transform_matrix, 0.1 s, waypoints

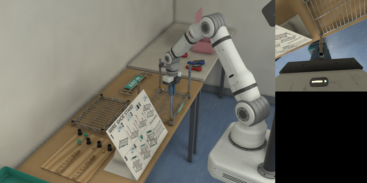R 558 -203 229, 0 0 -100, -19 -98 0, 15. Base. Camera -208 1218 1196, 50 -70 -51, -83 -56 -3
matrix: 0.981 -0.193 -0.004 0.558 -0.193 -0.981 0.000 -0.203 -0.004 0.001 -1.000 0.229; gripper: 0.015
base: 0.000 0.000 0.000

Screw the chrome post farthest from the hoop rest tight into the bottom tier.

matrix: 0.983 -0.184 0.003 0.558 -0.184 -0.983 -0.004 -0.203 0.004 0.004 -1.000 0.229; gripper: 0.009
